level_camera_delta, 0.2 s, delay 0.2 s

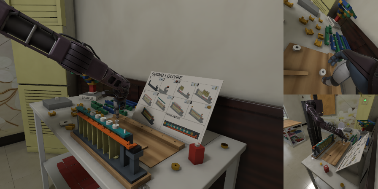R -121 308 842, 0 100 0, -21 0 98, 42, tips 13 12 104, 20 66 105, 6 66 105, -8 34 56, -18 33 50. Base. Camera 1143, 1 23 97, 100 -2 0

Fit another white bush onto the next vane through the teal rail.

R500507500500500500494t500505500i500495500m500495500l500500500 B500500500
